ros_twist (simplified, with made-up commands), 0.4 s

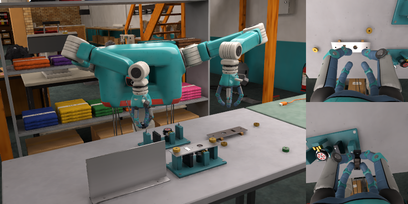R 451 14 109, -1 1 -100, -50 -87 0, 20, tips 0 -16 123, 18 0 123, 0 18 123, -16 0 123. L 409 371 165, -1 0 -100, 94 -34 -1, 33, tips 0 23 123, 23 0 123, 0 -24 123, -23 0 123. Camera 1581 59 522, -96 0 -28, 1 100 -5

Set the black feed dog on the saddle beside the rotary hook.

right_twist: {linear: {x: -0.045, y: 0.125, z: -0.064}, angular: {x: -0.02, y: 0.00, z: 0.42}}
right_gripper: {position: 0.006}
right_thumb: {thumb_x: 0.000, thumb_y: 0.000, thumb_z: 0.000}
right_index: {index_x: 0.000, index_y: 0.000, index_z: 0.000}
right_middle: {middle_x: 0.003, middle_y: 0.000, middle_z: 0.000}
right_ring: {ring_x: -0.002, ring_y: 0.000, ring_z: 0.003}
left_twist: {linear: {x: 0.000, y: 0.000, z: 0.000}, angular: {x: 0.00, y: 0.00, z: 0.00}}
left_gripper: {position: 0.033}
left_thumb: {thumb_x: 0.000, thumb_y: 0.000, thumb_z: 0.000}
left_index: {index_x: 0.000, index_y: 0.000, index_z: 0.000}
left_middle: {middle_x: 0.000, middle_y: 0.000, middle_z: 0.000}
left_ring: {ring_x: 0.000, ring_y: 0.000, ring_z: 0.000}
